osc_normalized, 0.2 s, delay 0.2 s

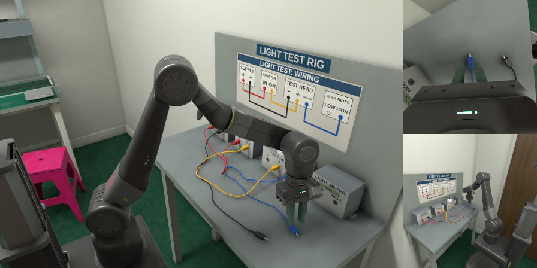R 523 -282 914, -4 -14 -99, -97 25 1, 24. Base. Camera 16 -673 1537, 41 77 -49, 87 -49 -4

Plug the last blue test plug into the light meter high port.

[-0.002, 0.000, -0.095, 0.001, 0.002, -0.007, 0.57, 0.000, 0.000, 0.000]
